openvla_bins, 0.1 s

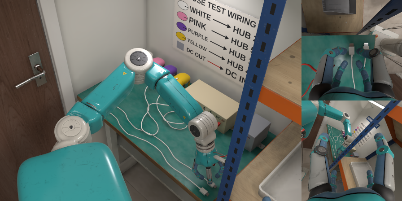R 209 247 660, -17 -55 82, 98 -5 18, 126, tips 0 -73 123, 72 0 123, 0 72 123, -72 0 123. L 199 255 1151, 18 84 52, -6 53 -84, 35, tips 0 24 123, 25 0 123, 0 -24 123, -24 0 124. Base. Camera 1011, 0 -73 -68

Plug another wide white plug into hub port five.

128 128 128 128 128 128 255 128 128 128 128 128 128 128 128 128 128 128 128 128 133 132 131 126 131 71 128 128 128 128 128 128 128 128 128 128 128 128 128 128 128
